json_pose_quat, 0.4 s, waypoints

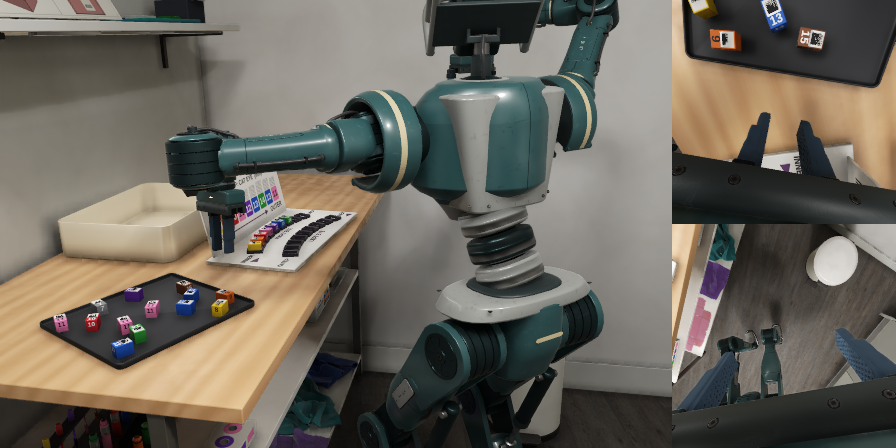R 416 -296 1136, 0 0 -100, 0 -100 0, 110. L 313 437 900, -9 7 -99, 94 33 -7, 31. Base. Camera -886 775 1314, 85 -43 -29, -46 -89 -4
{"right": {"position": [0.416, -0.296, 1.136], "rotation": [0.000, -1.000, 0.000, 0.000], "gripper": 0.110}, "left": {"position": [0.313, 0.437, 0.900], "rotation": [0.056, -0.580, -0.813, 0.000], "gripper": 0.031}, "base": [0.000, 0.000, 0.000]}

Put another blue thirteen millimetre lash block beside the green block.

{"left": {"position": [0.245, 0.519, 0.886], "rotation": [0.079, -0.339, -0.937, -0.020]}}
